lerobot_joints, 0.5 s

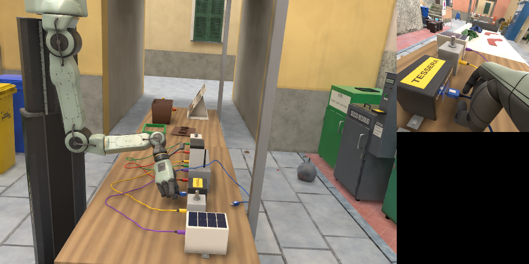R joints -55 0 97 -42 -83 108, 468 306 30, 30 28 -91, 71 -70 2, 9, tips 22 36 128, 23 77 130, 8 52 88, -14 48 79. Torso joints 734. Base. Camera 1423 -450 697, -71 64 -29, 65 76 7
{"j1.pos": -55.2, "j2.pos": 0.3, "j3.pos": 97.2, "j4.pos": -41.8, "j5.pos": -82.8, "j6.pos": 107.8, "grip.pos": 8, "thumb_x.pos": 21.6, "thumb_y.pos": 36.2, "thumb_z.pos": 128.2, "index_x.pos": 23.5, "index_y.pos": 76.6, "index_z.pos": 130.2, "middle_x.pos": 8.4, "middle_y.pos": 52.4, "middle_z.pos": 88.3, "ring_x.pos": -13.6, "ring_y.pos": 48.3, "ring_z.pos": 78.7, "t1.pos": 734.3, "forward.pos": 0.0, "left.pos": 0.0, "turn_left.pos": 0.0}

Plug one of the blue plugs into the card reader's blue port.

{"j1.pos": -54.3, "j2.pos": 0.8, "j3.pos": 96.1, "j4.pos": -41.5, "j5.pos": -82.5, "j6.pos": 107.7, "grip.pos": 8, "thumb_x.pos": 21.8, "thumb_y.pos": 35.8, "thumb_z.pos": 128.2, "index_x.pos": 23.5, "index_y.pos": 76.5, "index_z.pos": 130.1, "middle_x.pos": 8.3, "middle_y.pos": 52.6, "middle_z.pos": 88.8, "ring_x.pos": -13.6, "ring_y.pos": 48.3, "ring_z.pos": 79.7, "t1.pos": 734.3, "forward.pos": 0.2, "left.pos": 0.0, "turn_left.pos": 0.0}
